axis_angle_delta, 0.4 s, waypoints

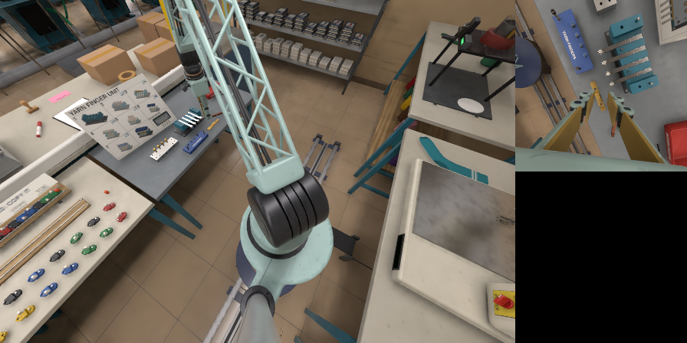R 714 -418 915, 1 0 -100, 88 -48 0, 34. Base. Camera 14 152 1653, 26 -44 -86, -86 -51 0

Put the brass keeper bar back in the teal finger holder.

position: -1.6 -1.5 -3.8; rotation: -0.01 0.00 1.00 28.4
